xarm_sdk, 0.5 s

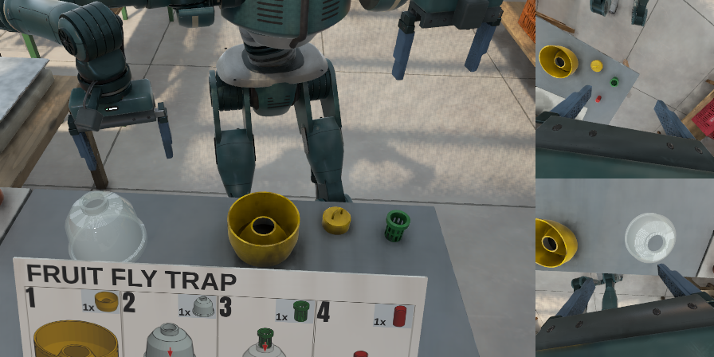R 415 -359 171, 1 4 -100, -2 -100 -4, 110. L 468 110 308, 0 0 -100, 0 100 0, 110. Base. Camera 991 -274 643, -70 17 -69, 22 97 2
right.set_servo_cartesian([415.3, -359.2, 171.4, -177.6, -0.3, -1.0])
right.set_gripper_position(850)
left.set_servo_cartesian([468.1, 109.8, 307.6, 180.0, 0.0, -179.9])
left.set_gripper_position(850)
base.move(0.0, 0.0, 0.0)

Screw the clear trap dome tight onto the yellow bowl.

right.set_servo_cartesian([414.2, -364.9, 169.4, -180.4, 0.2, 0.0])
left.set_servo_cartesian([468.1, 109.8, 307.9, 180.0, 0.0, -179.9])
